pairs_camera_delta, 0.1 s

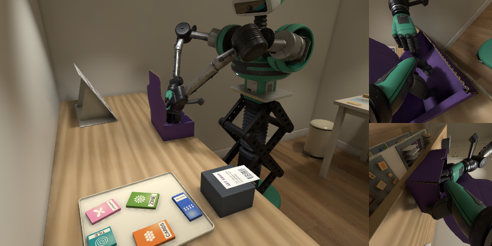R -117 -45 1203, -63 78 -2, 41 31 -86, 16, tips 14 32 123, 24 65 125, 6 61 124, -10 42 58, -22 41 53. L -56 27 1091, -13 92 36, 28 38 -88, 42, tips 15 -18 124, 24 -74 126, 6 -75 125, -10 -40 66, -22 -39 59. Base. Camera 475, 1 -92 -39

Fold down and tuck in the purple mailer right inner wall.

R: position x=+0 y=+0 z=+0 rotation rx=-2.0 ry=-1.4 rz=-1.7 grip=-16 thumb thumb_x=+5 thumb_y=+29 thumb_z=-12 index index_x=-2 index_y=-13 index_z=-4 middle middle_x=-1 middle_y=-14 middle_z=-7 ring ring_x=+0 ring_y=+0 ring_z=+0 little little_x=+0 little_y=+0 little_z=+0 | L: position x=+2 y=+8 z=+3 rotation rx=-0.9 ry=+0.3 rz=-0.2 grip=+3 thumb thumb_x=+0 thumb_y=+0 thumb_z=+0 index index_x=+1 index_y=-7 index_z=+0 middle middle_x=+0 middle_y=+0 middle_z=+0 ring ring_x=+0 ring_y=+0 ring_z=+0 little little_x=+0 little_y=+0 little_z=+0
